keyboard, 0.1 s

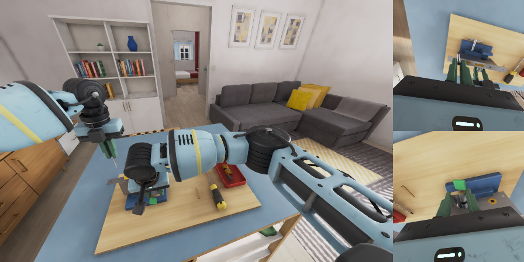R -148 431 293, -6 97 24, -97 1 -26, 32. L -291 295 347, 0 100 0, 97 0 25, 8. Base. Camera 506, 0 51 86, 100 0 0

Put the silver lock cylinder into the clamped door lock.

R> a1 w2 x32 L> x8
